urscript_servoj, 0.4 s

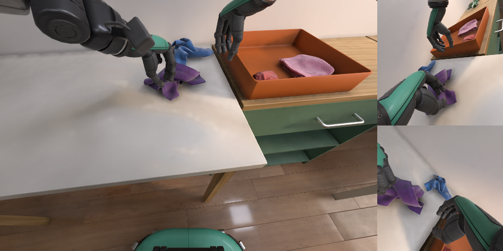R joints 113 42 -71 97 74 -80 32, 636 -104 907, -1 -1 -100, 93 37 -1, 30, tips 15 24 124, 21 69 125, 4 69 125, -12 70 121, -28 72 109. L joints -18 135 49 122 84 -34 48, 558 63 872, 13 -10 -99, -82 54 -17, 13, tips 15 -33 124, 24 -61 125, 6 -61 125, -10 -40 66, -21 -39 60. Torso joints 82. Base. Head 0 32. Camera 245 0 1088, 60 0 -80, 0 -100 0
servoj([1.9764, 0.7244, -1.2347, 1.6867, 1.2897, -1.3906, 0.5637]) # right
rq_move(176) # right
set_thumb([0.015, 0.024, 0.124]) # right
set_index([0.021, 0.069, 0.125]) # right
set_middle([0.004, 0.069, 0.125]) # right
set_ring([-0.012, 0.070, 0.121]) # right
set_little([-0.028, 0.072, 0.109]) # right
servoj([-0.3188, 2.3545, 0.8497, 2.1221, 1.4733, -0.5906, 0.8419]) # left
rq_move(221) # left
set_thumb([0.015, -0.033, 0.124]) # left
set_index([0.024, -0.061, 0.125]) # left
set_middle([0.006, -0.061, 0.125]) # left
set_ring([-0.010, -0.040, 0.066]) # left
set_little([-0.021, -0.039, 0.060]) # left
set_torso([0.082])
set_base([0.000, 0.000, 0.0000])
set_head([-0.0014, 0.5589])

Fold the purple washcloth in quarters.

servoj([1.9753, 0.7249, -1.2351, 1.6869, 1.2893, -1.3894, 0.5637]) # right
set_thumb([0.015, 0.025, 0.124]) # right
servoj([-0.3937, 2.4128, 0.9363, 2.1738, 1.1897, -0.8163, 1.3223]) # left
set_index([0.025, -0.061, 0.125]) # left
set_little([-0.021, -0.039, 0.059]) # left
